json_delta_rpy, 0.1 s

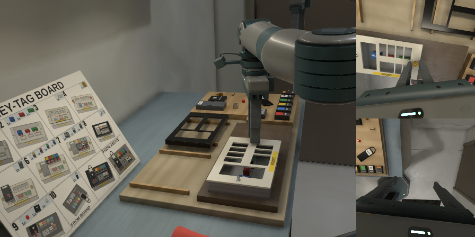R 476 -330 216, 0 0 -100, 0 -100 0, 128. L 454 351 81, 1 0 -100, 41 -91 0, 28. Base. Camera 210 1177 469, 46 -81 -36, -88 -46 -7

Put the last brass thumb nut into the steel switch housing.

{"left": {"position": {"x": 4.8, "y": -7.6, "z": 7.2}, "rotation": {"roll": 0.0, "pitch": 0.0, "yaw": 1.8}}}
